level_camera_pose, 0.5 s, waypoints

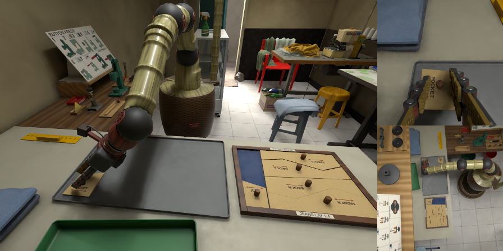R -325 428 370, -71 70 4, 6 0 100, 36. Camera 470, 0 55 84, 100 1 0
R419607342429570504506500600036

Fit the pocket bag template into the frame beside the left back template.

R419607343429570504506500600000
